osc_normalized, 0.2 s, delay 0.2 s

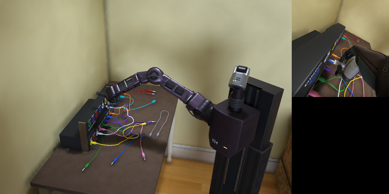R 313 -694 156, 17 -24 -96, -81 -58 0, 1, tips 13 28 90, 16 47 92, 6 38 53, -9 36 47, -18 35 42. Base. Camera 1089 593 1054, -56 -67 -48, -77 63 1

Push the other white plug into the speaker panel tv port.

[0.000, -0.004, 0.000, 0.029, 0.014, -0.054, 1.00, 0.000, 0.000, 0.000, 0.000, 0.000, 0.000, 0.000, 0.000, 0.000, 0.000, 0.000, 0.000, 0.000, 0.000, 0.000, 0.000, 0.000, 0.000]
